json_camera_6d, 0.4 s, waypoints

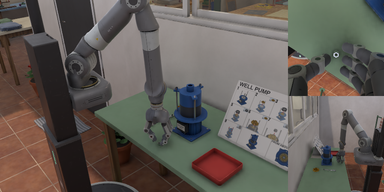R 74 208 1450, 8 89 45, 97 5 -25, 24, tips 0 -24 176, 30 21 178, 0 23 178, -30 21 178. Camera 891, -8 -89 -45
{"arm": {"position": [0.074, 0.208, 1.450], "rotation": [0.247, -0.453, 0.856, 0.966, 0.047, -0.254], "gripper": 0.024, "thumb": [0.000, -0.024, 0.176], "index": [0.030, 0.021, 0.178], "middle": [0.000, 0.023, 0.178], "ring": [-0.030, 0.021, 0.178]}}

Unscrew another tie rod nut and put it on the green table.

{"arm": {"position": [0.078, 0.099, 1.406], "rotation": [0.610, -0.398, 0.685, 0.789, 0.224, -0.572], "gripper": 0.022, "thumb": [0.000, -0.023, 0.176], "index": [0.030, 0.021, 0.178], "middle": [0.000, 0.022, 0.178], "ring": [-0.030, 0.022, 0.178]}}
